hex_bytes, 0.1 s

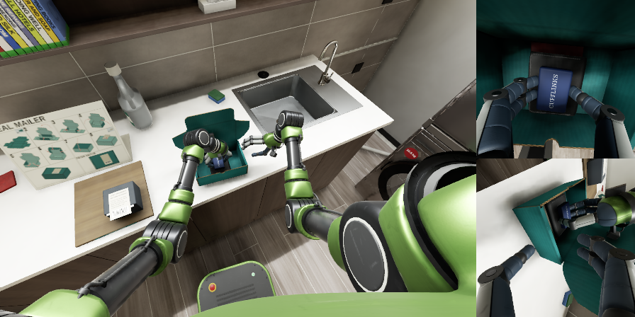R 52 730 524, -82 57 0, -57 -82 1, 66, tips 0 -42 146, 12 42 147, -12 41 147. L -90 783 498, -4 99 13, 96 0 29, 43, tips 0 27 145, 12 -32 147, -12 -34 146. Base. Camera 1742, 0 84 55, 100 0 0

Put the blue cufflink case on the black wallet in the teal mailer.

80080080080080080079A800800800800800800800800800800800800800800800C4880084080D8007808268007E780D800800800
